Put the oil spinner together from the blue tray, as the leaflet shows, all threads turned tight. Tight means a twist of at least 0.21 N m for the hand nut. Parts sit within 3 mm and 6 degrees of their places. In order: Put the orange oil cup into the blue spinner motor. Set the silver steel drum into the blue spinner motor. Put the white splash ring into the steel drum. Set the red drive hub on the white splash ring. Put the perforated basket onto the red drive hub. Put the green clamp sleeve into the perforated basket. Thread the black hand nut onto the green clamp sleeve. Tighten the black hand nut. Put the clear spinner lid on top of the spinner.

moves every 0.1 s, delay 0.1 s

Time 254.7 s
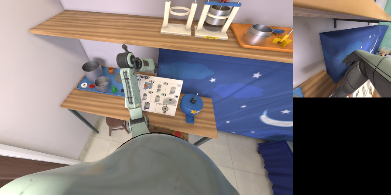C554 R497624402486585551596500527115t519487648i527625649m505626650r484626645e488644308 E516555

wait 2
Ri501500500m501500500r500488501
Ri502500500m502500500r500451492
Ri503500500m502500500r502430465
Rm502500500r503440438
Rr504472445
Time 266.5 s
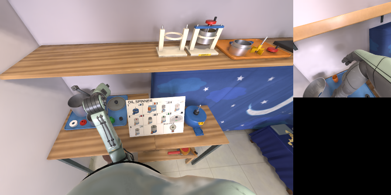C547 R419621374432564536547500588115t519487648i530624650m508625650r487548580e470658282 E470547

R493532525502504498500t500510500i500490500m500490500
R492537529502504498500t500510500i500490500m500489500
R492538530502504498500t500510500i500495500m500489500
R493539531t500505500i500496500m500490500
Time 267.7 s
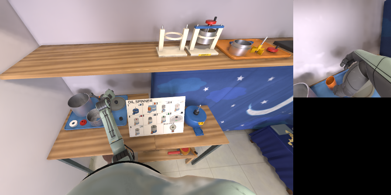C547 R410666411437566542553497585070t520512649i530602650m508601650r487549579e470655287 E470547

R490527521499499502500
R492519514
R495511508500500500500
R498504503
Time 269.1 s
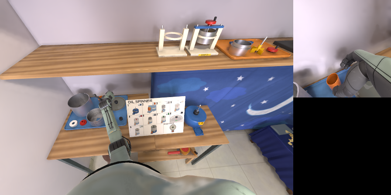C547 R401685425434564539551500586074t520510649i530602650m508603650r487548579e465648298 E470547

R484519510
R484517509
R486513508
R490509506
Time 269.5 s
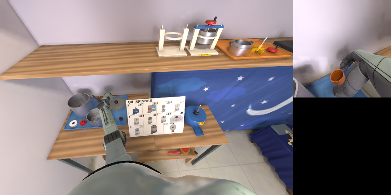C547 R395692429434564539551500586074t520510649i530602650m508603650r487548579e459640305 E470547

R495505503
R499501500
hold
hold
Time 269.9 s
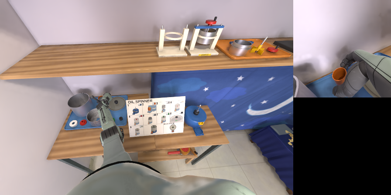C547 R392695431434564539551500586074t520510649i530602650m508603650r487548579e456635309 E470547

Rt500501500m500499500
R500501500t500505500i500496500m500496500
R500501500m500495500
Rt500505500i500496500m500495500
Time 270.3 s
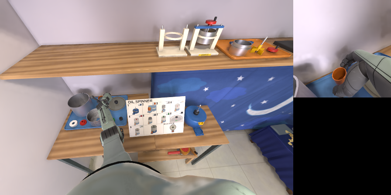C547 R392695431434564539551500586069t520512649i530601650m508601650r487548579e456635309 E470547

Rt500504500i500495500m500495500
Rt500504500m500495500
Rt500504500i500495500m500495500
Rt500504500i501495500m500495500
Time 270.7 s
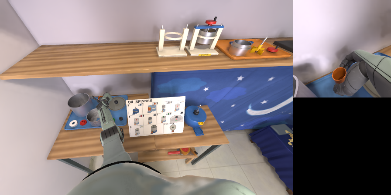C547 R392695431434564539551500586058t520517649i530595650m508594650r487548579e456635309 E470547

Rt500504500i501495500m500495500
Rt500504500i500495500m500495500
Rt500504500i500494500m500495500
Rt500499500i500494500m501500500
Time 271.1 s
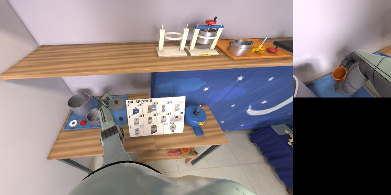C547 R392695431434564539551500586049t520521649i531589650m508589650r487548579e456635309 E470547

Rt500501500i500499500m500499500
Rt500506499i499499499m500498499
Rt500511499i499498499m500496499r500500497
Rt500512498i499495499m500495499r500500496
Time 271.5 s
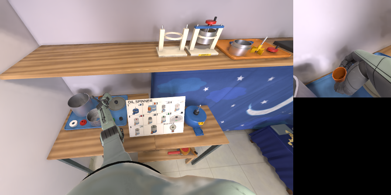C547 R392695431434564539551500586047t520521649i531588650m508588650r487548579e456635309 E470547

R500499500
R501492500i500494499m500494498r500500497
R501484498r500500497
R505481493500502500500r500500497
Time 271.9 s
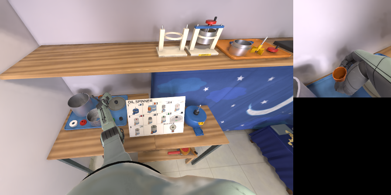C547 R392692431434564539551500586046t519522649i531587650m508588650r487548575e457636308 E470547

R508480487500504500500m500495499r500501497
R509479484500504500500r500501497
R511479481500505500500
R515481476500507500500t501511499r500501497
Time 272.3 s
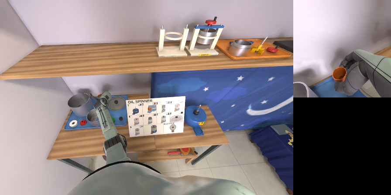C547 R395684426436565542555500583046t519522649i531587650m508587650r487549571e460644301 E470547

R518482471500508500500
R521481466500509500500
R524481463501510500500r499502499
R526482461500511500500
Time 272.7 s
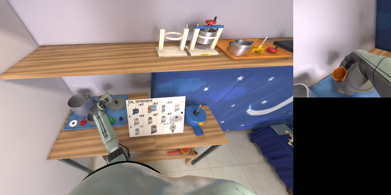C547 R405675411443565550566500575046t519522649i531587650m508587650r487550568e465653288 E470547

R526482459500512500500
R526482458500512500500
R527483458500511500500
R527483459500512500500
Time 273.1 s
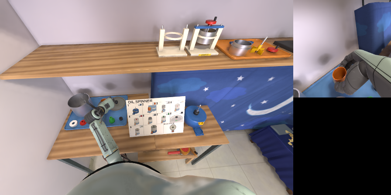C547 R417667393452564560578500562046t519522649i531587650m508587650r486552568e470660274 E470547

R527483459500512500500
R528483460500512499500
R529484461500512499500
R530484461500512500500
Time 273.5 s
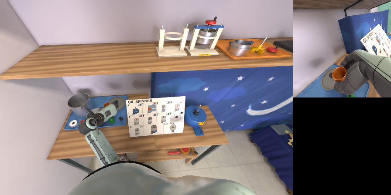C547 R430659375464564568588500547046t519522649i531587650m508587650r486552568e475664263 E470547

R532485462500512500500t502511499
R535486465499512499500
R537487468499512499500
R541489472500512499500
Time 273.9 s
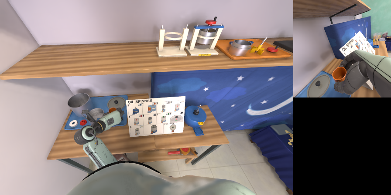C547 R445652359476565572595500531046t520522649i531587650m508587650r486552568e481666256 E470547

R544492477500512500500
R548497484500512500500
R551501492500513499500
R551504498500514499500
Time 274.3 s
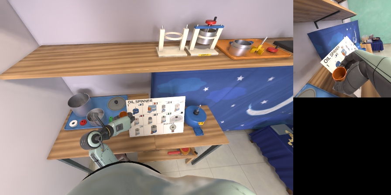C547 R466650350489565576599500515046t520522649i531587650m508587650r486552568e488668249 E470547

R551506501500514499500
R551506503500513499500
R552506504500512499500
R552506504500511500500
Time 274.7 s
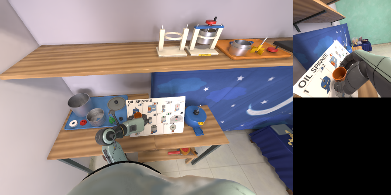C547 R489652350503565576600500496046t520522649i531587650m508587650r486552568e492668245 E470547

R552506504500510500500
R552506504500509499500
R553507503500508499500
R553507502499506500500
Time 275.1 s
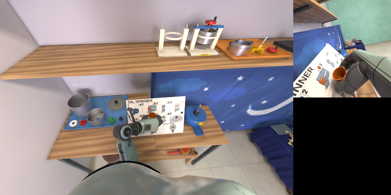C547 R512655351513565575598500483046t520522649i531587650m508587650r486552568e493668242 E470547

R553507502499505500500
R553508501500504500500
R553510500500503500500
R553511499
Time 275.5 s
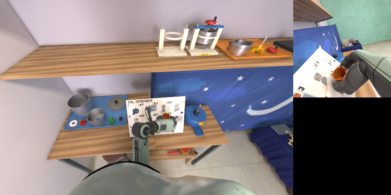C547 R535658352516567573597502477046t520522649i531587650m508587650r486552568e493668241 E470547

R551512497500500500500
R549514495500499500500
R548515493500498499500
R547517492501497498500
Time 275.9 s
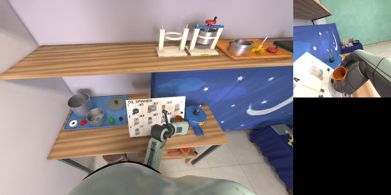C547 R557664350514567573598503479046t520522649i531587650m508587650r486552568e492668240 E470547

R546518490501497499500
R546519489501496499500
R548521490501495499500
R549523490501495499500
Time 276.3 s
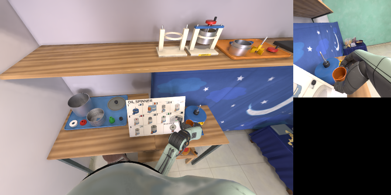C547 R577672346509566575599502487046t520522649i531587650m508587650r486552568e491668241 E470547

R549524492501495499500
R545525496501495499500
R538525502501496499500t500511498
R530523505500497499500
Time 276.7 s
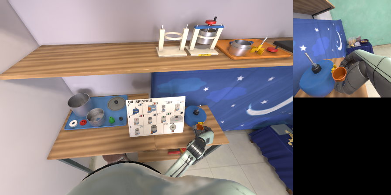C547 R596682344502565576600502496046t520522649i531587650m508587650r486552568e496668247 E470547

R520517504
R511510502
R504504501500500500500
R501501501
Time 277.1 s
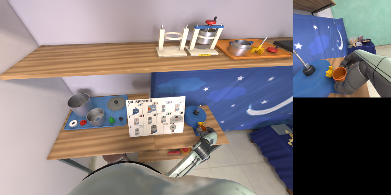C547 R603688345500565576600501498046t520522649i531587650m508587650r486552568e502667250 E470547

hold
hold
hold
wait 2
R501504500499500499500
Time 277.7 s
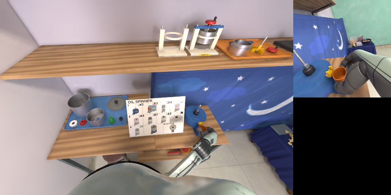C547 R603688345500565576600501499046t520522649i531587650m508587650r486552568e503667250 E470547

R501508502
R500507506
R499504508
R500503507
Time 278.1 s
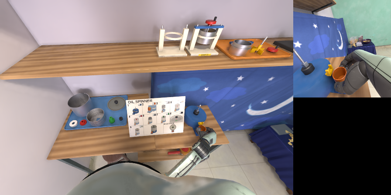C547 R603691346501565576600500499046t520522649i531587650m508587650r486552568e503667251 E470547

R500504505
R500505502
R500506500
R500506500
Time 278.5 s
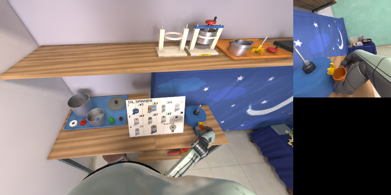C547 R603693349501565576600500499046t520522649i531587650m508587650r486552568e504667252 E470547

R500505501
R500503501
R500501500499500500500
hold
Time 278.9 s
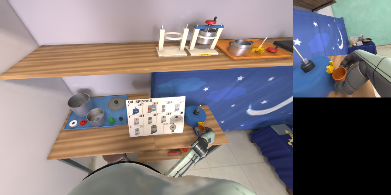C547 R603695349501565576600500499046t520522649i531587650m508587649r486552568e504667252 E470547

hold
Rt500509499i499496500m500496500
Rt500503500i500499500m500499500
Rt500499500i500501500m500500499
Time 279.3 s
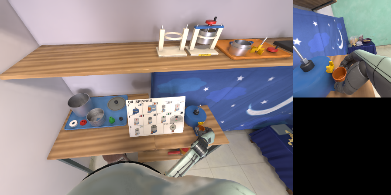C547 R603695349501566575600500499046t520522649i531587650m509588650r486552568e504667252 E470547

Rm500501500
Rt500499500i500501500m500501500
Rt500499500i500501500m500501500
Rt500497500i500503500m500503500
Rt500494500i500507500m500507500r500498503
Rt499495500i500507500m500507500r501497507
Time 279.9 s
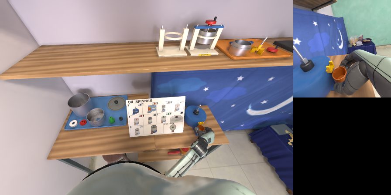C547 R603695349501566575600500499053t520519649i531590650m509591650r486552568e504667252 E470547

Rt499498500r501497508
Rt499501500i499500500m499500500r500499507
R499496496t500500499i500501500m499501500r500500505
R499490490t500499500i500501500m500501500
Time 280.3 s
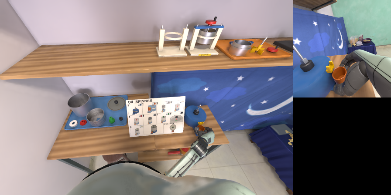C547 R603695349501566575600500499061t519516649i531596650m508596650r486549577e504667252 E470547

R500482482t500499500r500500502
R500475475
R492470476499500498500
R482467481497499496500
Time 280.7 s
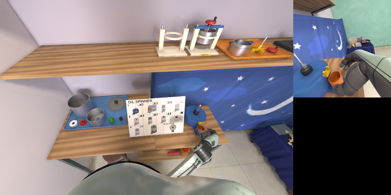C547 R603686340501566575600500498063t519515649i531597650m508597650r486549579e501667249 E470547

R470469493494498494500
R459472506491497491500
R453476514491496490500
R452479517491496491500
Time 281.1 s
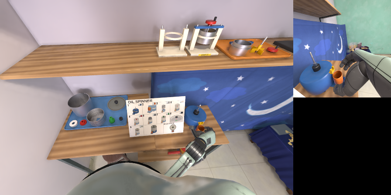C547 R591674338506572569600490501063t519515649i531597650m508597650r486549579e494668244 E470547

R452481519492496491500
R453481520493495491500
R454483519493494492500
R453483518493494492500
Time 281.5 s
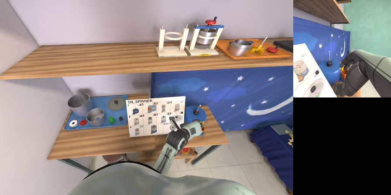C547 R568664346514579559596475509063t519515649i531597650m508597650r486549579e491668240 E470547

R452484518494494492500
R451484517495493492500
R450484516497492492500
R449485515498491491500
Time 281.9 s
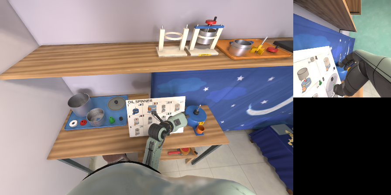C547 R548657353520582554591464520063t519515649i531597650m508597650r486549579e492668241 E470547

R448486514498491491500
R448486513499490491500
R448486511500489490500
R448486510501488491500
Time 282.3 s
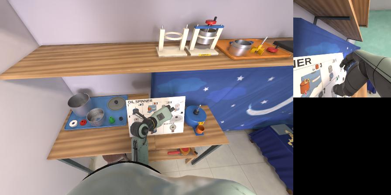C547 R528652358525580554583454531063t519515649i531597650m508597650r486549579e493668241 E470547

R448487509502488492500
R448486508503487492500
R448486507503486492500
R448486506503485493500
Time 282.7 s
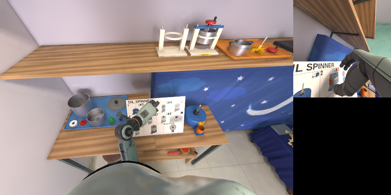C547 R503644362526575562567441544063t519515649i531597650m508597650r486549579e493668242 E470547

R448487506503484494500
R448487506503483495500
R448489507503482496500
R449491508502481498500
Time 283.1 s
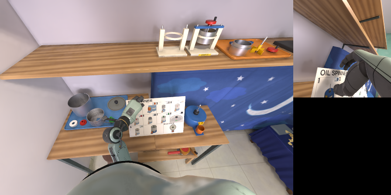C547 R480638365517570569550433555063t519515649i531597650m508597650r486549579e493668243 E470547

R449494508501481498500
R448497508501481498500
R448501509501481499500
R448505510500482499500
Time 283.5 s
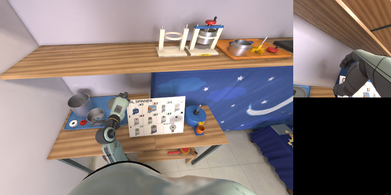C547 R458636369500568573531431565063t519515649i531597650m508597650r486549579e491668246 E470547

R448508511500483498500
R448509512500483498500
R449510511500484498500
R449511511500485498500
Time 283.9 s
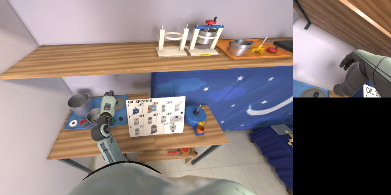C547 R435640374485569571512430571063t519515649i531597650m508597650r486549579e487667251 E470547

R448512511501486497500
R448512511501486497500
R448512510500487497500
R449512511501488497500
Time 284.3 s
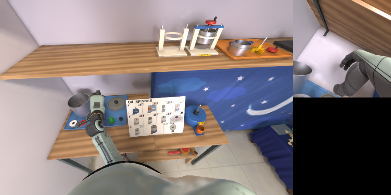C547 R412645379475570567494430571063t519515649i531597650m508597650r486549579e481666258 E470547

R449513511501488497500
R448514510501488496500
R449514510502489496500
R449516510502489496500
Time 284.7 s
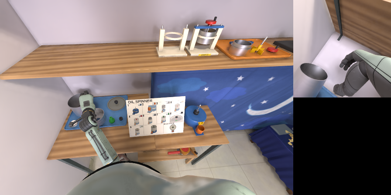C547 R393650383469571564480430568063t519515649i531597650m508597650r486549579e473663267 E470547

R453518509502491496500
R460520507502493497500
R470518505501494498500
R481513503501496499500
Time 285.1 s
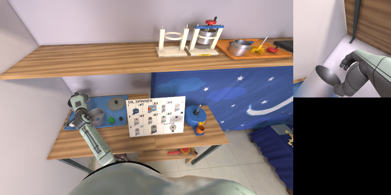C547 R371659387465571561466430562063t519515649i531597650m508597650r486549579e464659274 E470547

R489507501
R495503500500498500500
hold
hold
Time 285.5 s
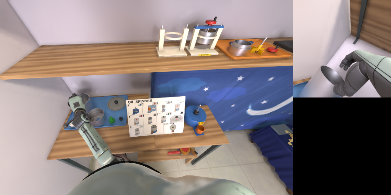C547 R367662388464571560463430561063t519515649i531597650m508597650r486549579e462657276 E470547

hold
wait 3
R500507500500501500500t500504500i500496500m500497500
R500515500t500505500i500495500m500495500
R500521500t500505500i500495500
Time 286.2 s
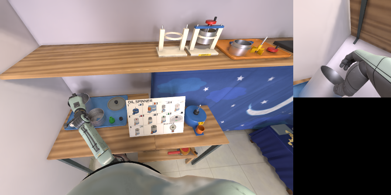C547 R367663388464571561464429561062t519516649i531596650m508597650r486549579e462657276 E470547

R500525501t500504500i500495500m500495500
R500527500t500504500i500496500m500495500
R500526500t500499500i500499500m499500500
R500519499t500506499i499497499m500498499r500500499
